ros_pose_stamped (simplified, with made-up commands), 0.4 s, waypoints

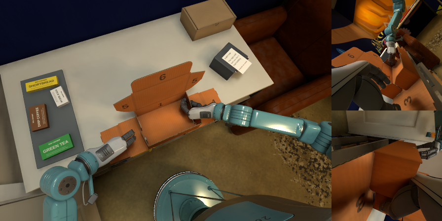R 523 -117 780, 82 0 -57, 0 100 1, 0, tips 14 41 123, 21 52 125, 2 52 124. L 460 176 845, 25 -27 -93, -18 93 -32, 49, tips 15 -15 124, 21 -79 125, 4 -79 125. Base. Camera 345 124 1454, 25 -20 -95, -43 -90 8
right_pose: {position: {x: 0.5232, y: -0.1173, z: 0.7801}, orientation: {x: 0.001, y: 0.886, z: 0.003, w: 0.464}}
right_gripper: {position: 0.0000}
right_thumb: {thumb_x: 0.0145, thumb_y: 0.0406, thumb_z: 0.1232}
right_index: {index_x: 0.0207, index_y: 0.0518, index_z: 0.1249}
right_middle: {middle_x: 0.0019, middle_y: 0.0519, middle_z: 0.1244}
left_pose: {position: {x: 0.4600, y: 0.1759, z: 0.8450}, orientation: {x: -0.111, y: 0.976, z: -0.152, w: 0.110}}
left_gripper: {position: 0.0488}
left_thumb: {thumb_x: 0.0152, thumb_y: -0.0148, thumb_z: 0.1241}
left_index: {index_x: 0.0211, index_y: -0.0786, index_z: 0.1252}
left_middle: {middle_x: 0.0041, middle_y: -0.0786, middle_z: 0.1254}
base: {forward: 0.0000, left: 0.0000, turn_left: 0.000}

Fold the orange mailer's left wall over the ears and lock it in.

right_pose: {position: {x: 0.5240, y: -0.1191, z: 0.7757}, orientation: {x: 0.001, y: 0.883, z: 0.001, w: 0.469}}
right_gripper: {position: 0.0001}
right_thumb: {thumb_x: 0.0209, thumb_y: 0.0757, thumb_z: 0.1032}
right_index: {index_x: 0.0188, index_y: 0.0259, index_z: 0.1100}
right_middle: {middle_x: 0.0049, middle_y: 0.0389, middle_z: 0.1164}
left_pose: {position: {x: 0.4219, y: 0.2705, z: 0.8064}, orientation: {x: -0.221, y: 0.915, z: -0.328, w: 0.083}}
left_gripper: {position: 0.0487}
left_thumb: {thumb_x: 0.0153, thumb_y: -0.0146, thumb_z: 0.1240}
left_index: {index_x: 0.0211, index_y: -0.0790, index_z: 0.1251}
left_middle: {middle_x: 0.0042, middle_y: -0.0786, middle_z: 0.1250}
